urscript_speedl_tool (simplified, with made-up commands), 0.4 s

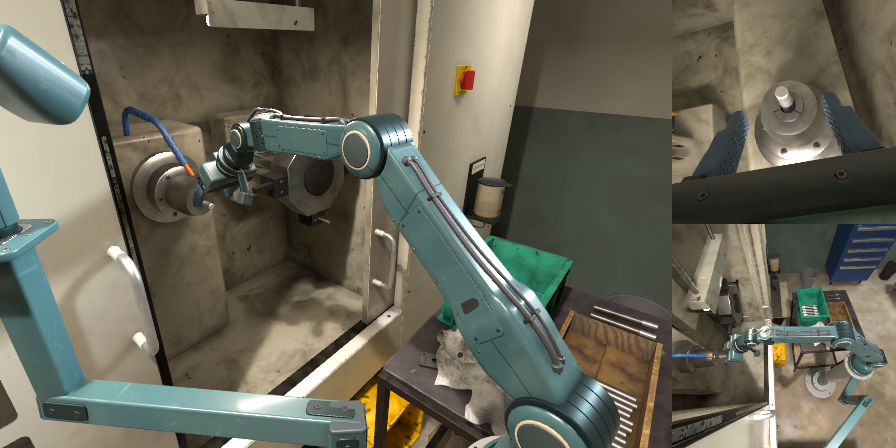R -278 308 810, -53 71 46, -66 0 -75, 70. Camera 1418, 0 42 91, 100 0 0

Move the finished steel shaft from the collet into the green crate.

speedl(in_tool([-0.013, 0.001, 0.099, 0.01, 0.00, -0.01]), a=5)
rq_move(171)
